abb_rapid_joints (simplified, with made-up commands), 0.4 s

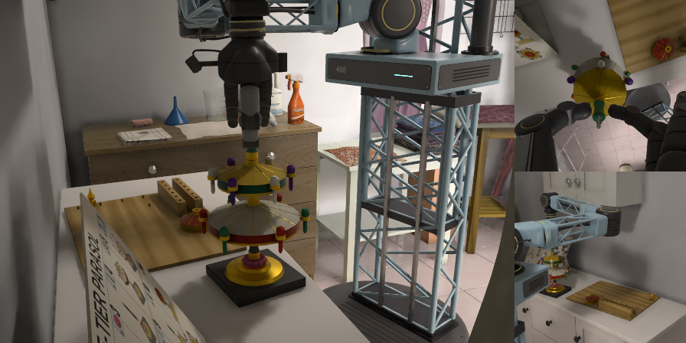R joints 29 90 98 102 -88 97 -162, 694 217 1069, 0 0 -100, -58 -81 0, 25, tips 0 -26 157, 30 125 157, 0 23 160, -30 125 157. Torso joints 639. Base. Camera 1204 899 1283, -58 -76 -30, -79 61 -2
MoveAbsJ [29.3,90.1,97.7,101.8,-88.4,97.3,-161.7], v10, fine, tool0;
g_MoveTo 25.4;
Set_thumb [0.0,-25.9,157.4];
Set_index [30.3,124.6,157.1];
Set_middle [0.0,22.9,160.1];
Set_ring [-30.3,124.9,156.7];
Set_torso [638.9];
Set_base [0.0,0.0,0.0];

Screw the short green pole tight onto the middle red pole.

MoveAbsJ [29.3,90.0,97.7,101.7,-88.4,97.2,-162.3], v10, fine, tool0;
g_MoveTo 20.4;
Set_thumb [0.0,-22.9,157.4];
Set_index [30.3,124.6,157.4];
Set_middle [0.0,18.9,160.2];
Set_ring [-30.3,124.8,156.8];
